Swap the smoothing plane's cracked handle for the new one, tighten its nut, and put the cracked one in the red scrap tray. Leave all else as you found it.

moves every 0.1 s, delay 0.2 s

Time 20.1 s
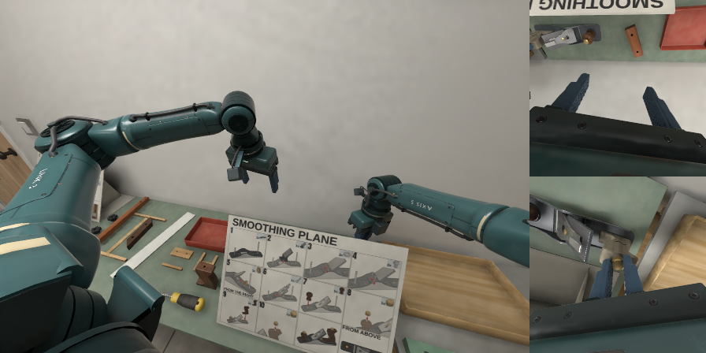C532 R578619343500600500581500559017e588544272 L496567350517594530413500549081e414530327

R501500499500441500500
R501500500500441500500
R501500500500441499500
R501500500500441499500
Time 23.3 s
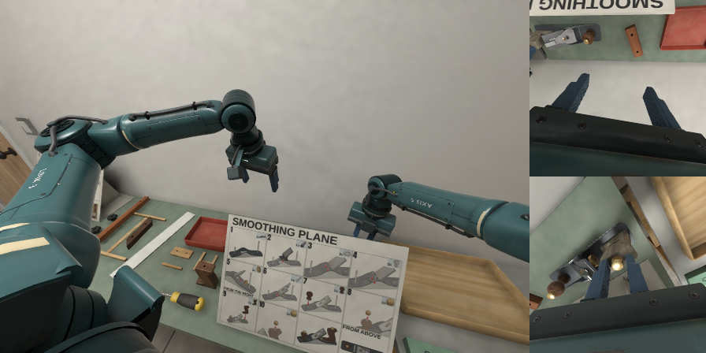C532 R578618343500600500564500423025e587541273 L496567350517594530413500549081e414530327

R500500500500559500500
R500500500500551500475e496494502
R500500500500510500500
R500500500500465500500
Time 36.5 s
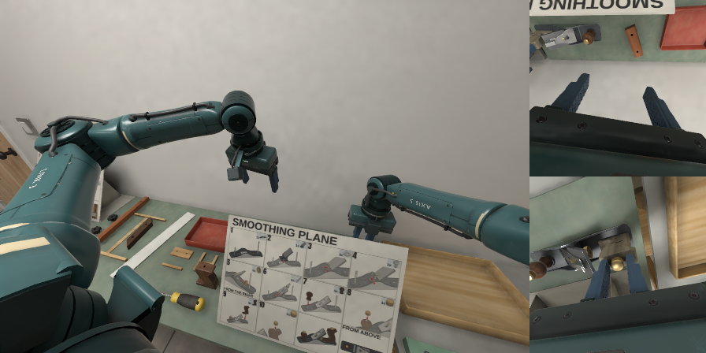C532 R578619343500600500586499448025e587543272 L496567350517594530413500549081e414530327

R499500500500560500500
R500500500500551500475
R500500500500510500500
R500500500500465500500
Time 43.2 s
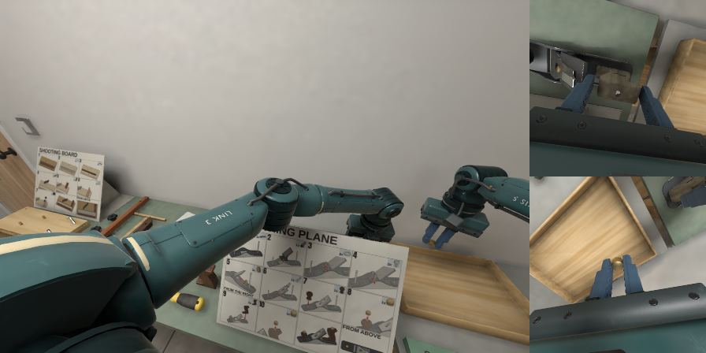C532 R620606332500600500421500561017e605541260 L577623344505598517596500474059e503555316

L500500501500500500490
L500500500500500500490
L500500500500500500490
hold
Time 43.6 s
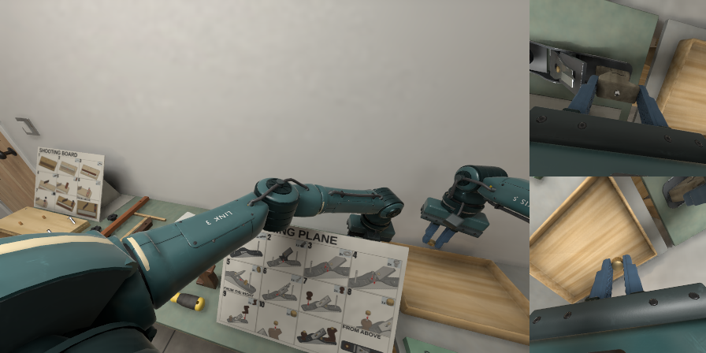C532 R620606332500600500421500561017e605541260 L578623344505598517596500474056e504555316

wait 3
L500493500
L500486500
L500477500
L500470500e497480506
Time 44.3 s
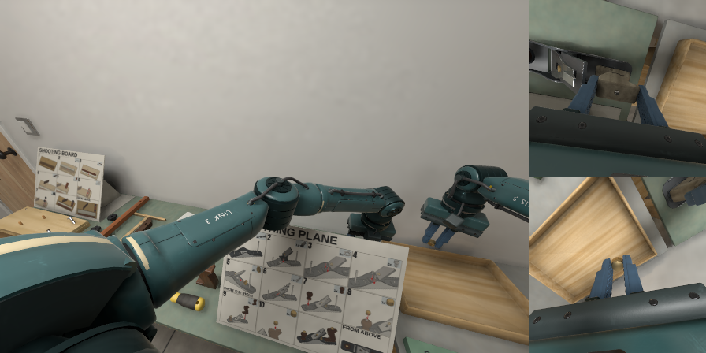C532 R620606332500600500421500561017e605541260 L578620344505598517596500474056e503554317

L500465501
L500464501
L500463500
L500464500
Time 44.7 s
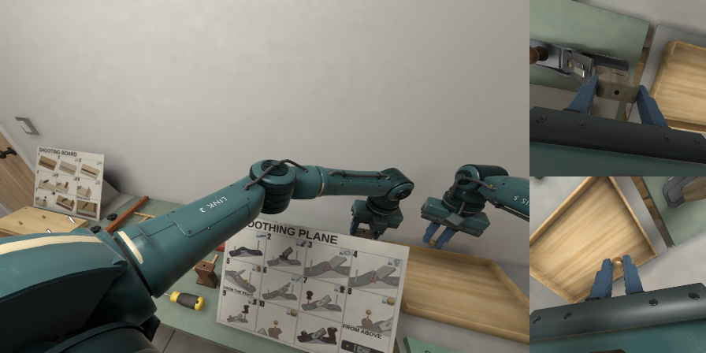C532 R620605332500600500421500561017e605540260 L577606344505598517596500474056e502545319

L501471500
L501480500
L500490500
hold
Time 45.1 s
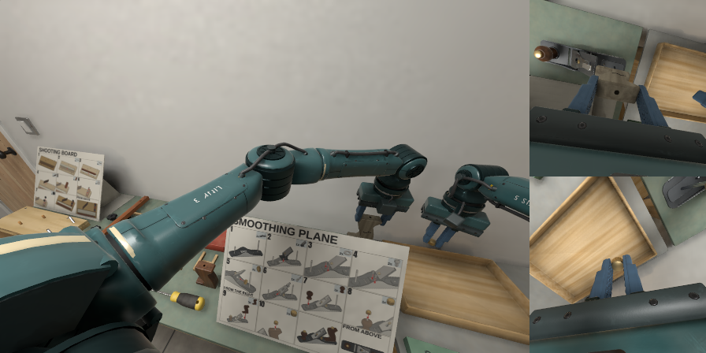C532 R620605332500600500421500561017e605540260 L577593344505598517596500474056e501539320

hold
hold
L488493504500491500500
L474487510500481500500
L458491516500472500500e467488522
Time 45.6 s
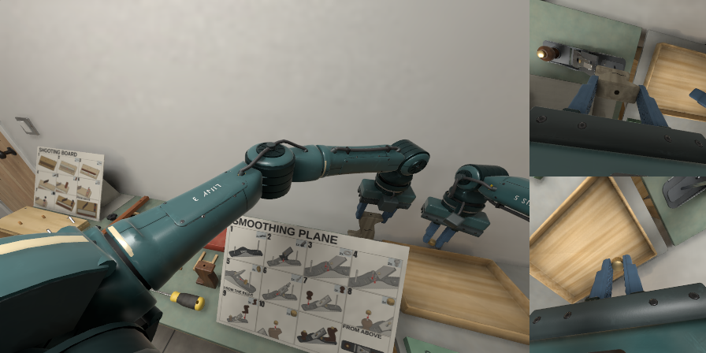C532 R620605332500600500421500561017e605540260 L577592344504598517597500475056e499537321

L447501519499466500500
L442510521499463500500
L440517520499462501500
L440519520499463501500e457506516
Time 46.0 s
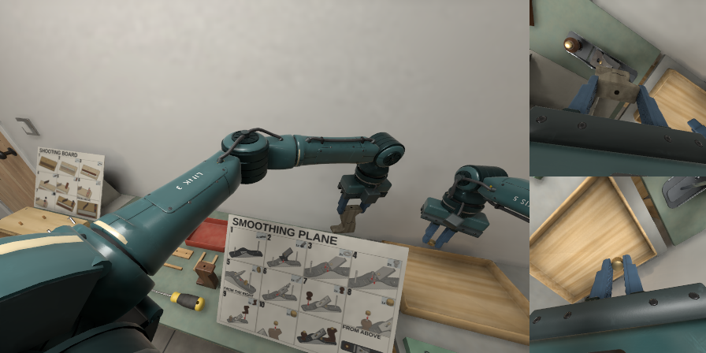C532 R620606332500600500421500561017e605541260 L558591351498598518598499519056e482536331

L441519520499463501500e458505512
L442521519499463501500e460509509
L445524518500463501500e462512506
L452530516500464500500e468512504
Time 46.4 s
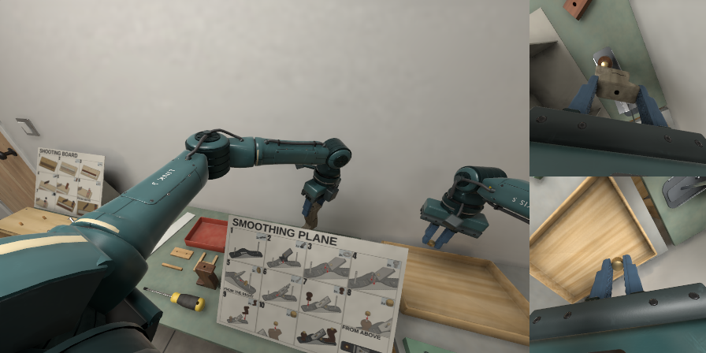C532 R620606332500600500421500561017e605541260 L532599360489599512573500569056e463539337

L463537511500469500500
L478537507500479500500
L488535504500489501500
L496528501
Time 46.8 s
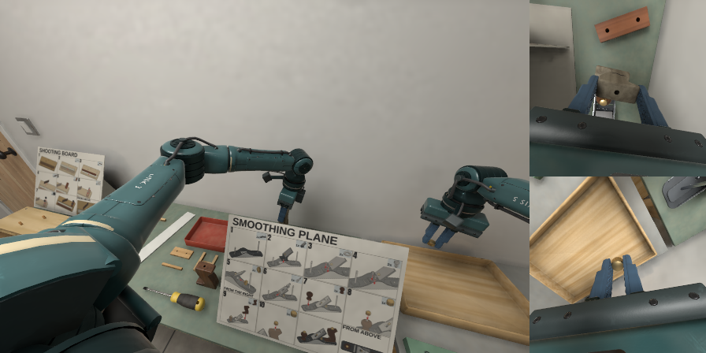C532 R620606332500600500421500561017e605541260 L513613366484599505531500595056e453546338

L500521500
L500516500
L500512500
L500506500
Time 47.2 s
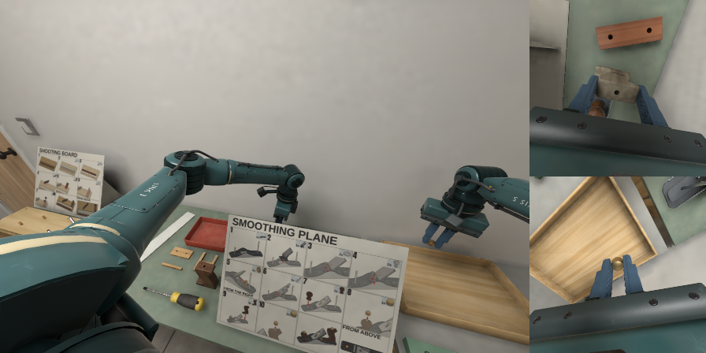C532 R620606332500600500421500561017e605541260 L512625367483599504525500597056e454551337

L500503500
R500501500
hold
hold
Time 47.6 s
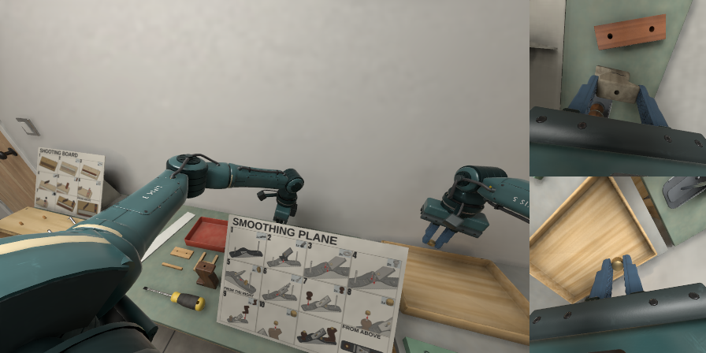C532 R620606332500600500421500561017e605541260 L512626367483599504525500597056e454552337

L500500500
hold
hold
hold
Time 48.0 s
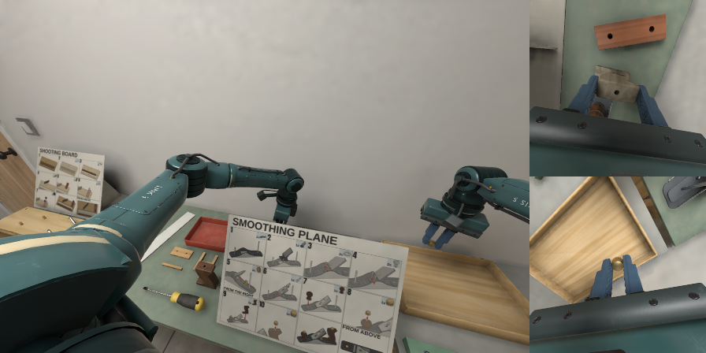C532 R620606332500600500421500561017e605541260 L512626367483599504525500597056e454552337

L500501500500500500514
hold
hold
hold
L501498500
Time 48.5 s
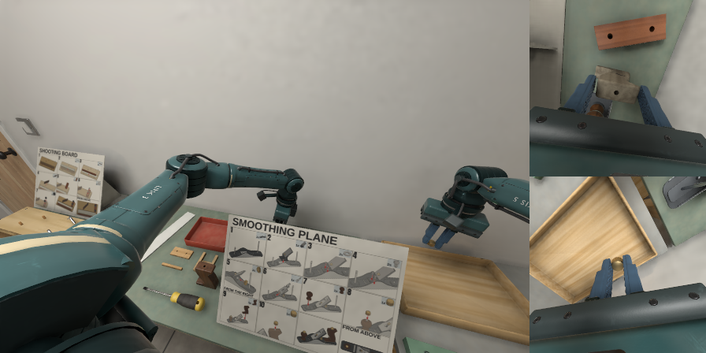C532 R620606332500600500421500561017e605541260 L512627367483599504525500597070e454552337

L502490500
L503479499
L495474500500504500500
L483474501500510500500
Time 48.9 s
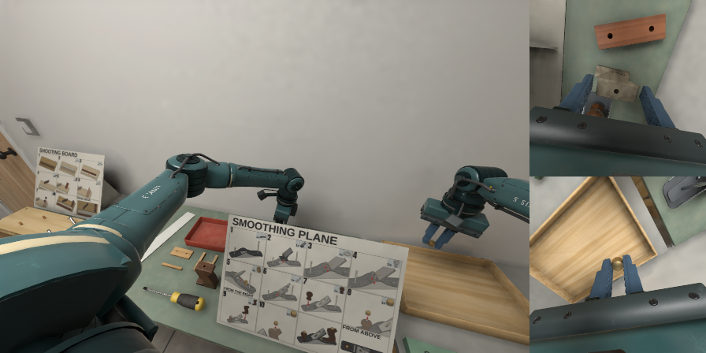C532 R620606332500600500421500561017e605541260 L512624367483599504525500597070e454550337

L463480504500518500500
L447487506500525500500
L438491507500529500500e438488488
L437491507500530500500
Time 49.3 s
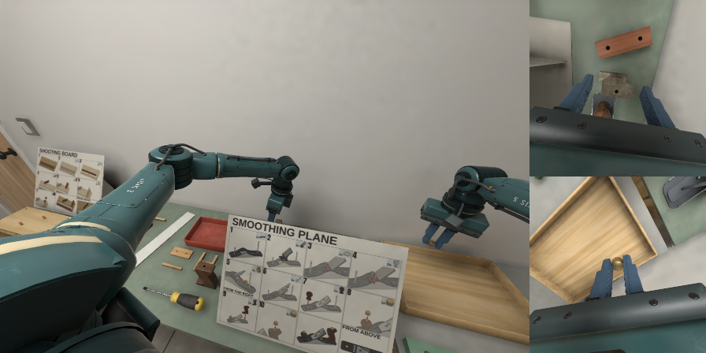C532 R620606332500600500421500561017e605541260 L501614368485598508544500590070e437545337

L438491503500531500500
L438492498499533501500
L445494484500535501500
L452498468500538501500
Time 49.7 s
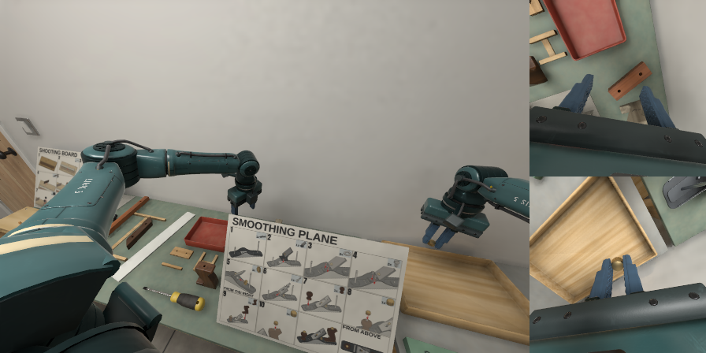C532 R620606332500600500421500561017e605541260 L474610370490599514580499560070e411542326

L467502453500537500500
L481506444499534500500
L491507445499529501500
L495506453500523501500
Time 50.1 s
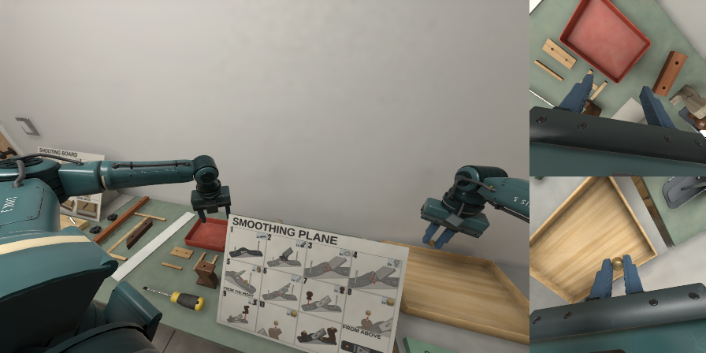C532 R620606332500600500421500561017e605541260 L456610354499598518600499509070e390543307

L497505464500517500500
L498503476499511500500
L499502487499506500500
hold
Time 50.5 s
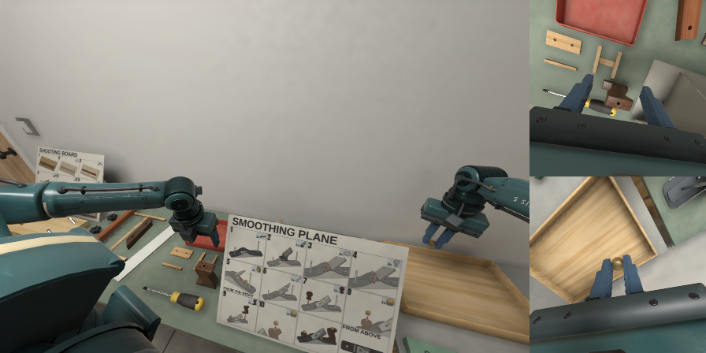C532 R620606332500600500421500561017e605541260 L454612336504598518597500478070e383543297

hold
L503510492
L506520483
L506525481
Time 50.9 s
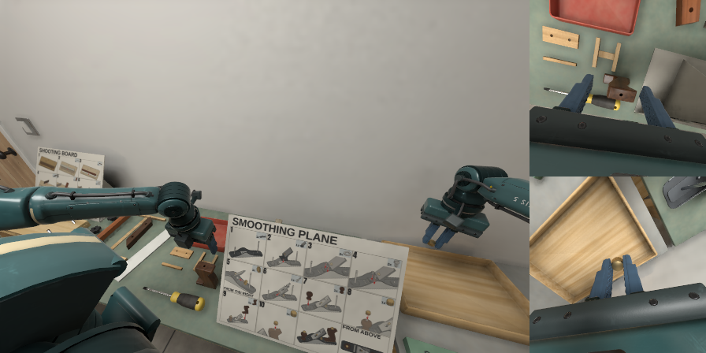C532 R620606332500600500421500561017e605541260 L454613333505598517597500474070e383543297

L503525484500499500500
L501522491
L501518497
L500511500
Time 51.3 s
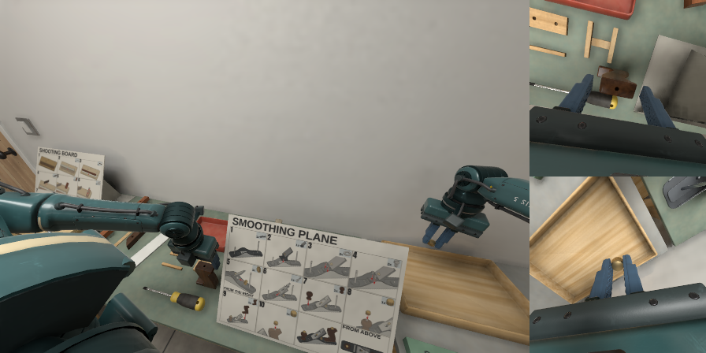C532 R620606332500600500421500561017e605541260 L456624326505598517597500475070e385544300

hold
hold
L500499500500500500460
L501499501500500500460
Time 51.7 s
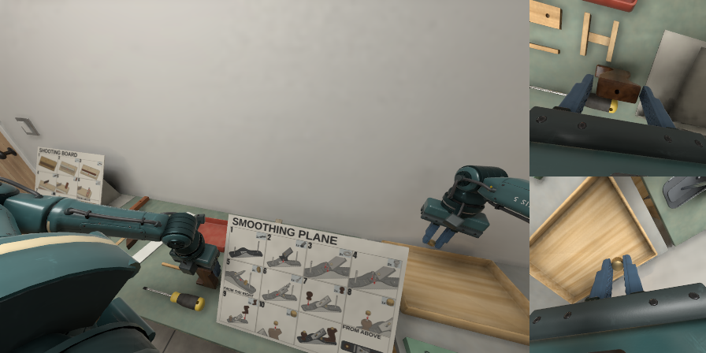C532 R620606332500600500421500561017e605541260 L456627326505598517597500476070e385545301

L501500501500500500460
L500500500500500500460
L500500500500500500490
L500500500500500500490
